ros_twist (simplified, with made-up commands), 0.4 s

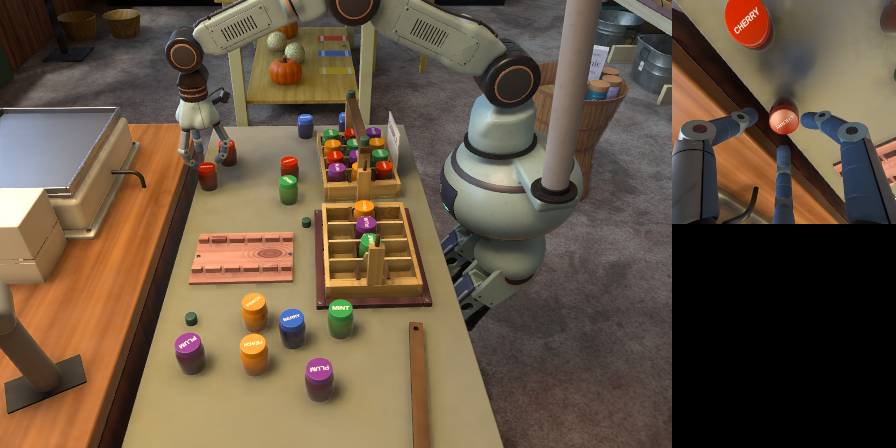R 642 19 84, 0 0 -100, -43 90 0, 52, tips 0 -42 146, 26 15 147, -26 15 146. Base. Camera 388 1062 715, -4 -78 -63, -100 4 1

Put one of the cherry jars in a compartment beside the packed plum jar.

twist: {linear: {x: 0.000, y: -0.001, z: -0.023}, angular: {x: 0.00, y: 0.00, z: -0.01}}
gripper: {position: 0.053}
thumb: {thumb_x: 0.000, thumb_y: 0.012, thumb_z: 0.000}
index: {index_x: 0.007, index_y: 0.005, index_z: 0.000}
middle: {middle_x: -0.007, middle_y: 0.005, middle_z: 0.000}
cmd_vel: {linear: {x: 0.000, y: 0.000}, angular: {z: 0.000}}
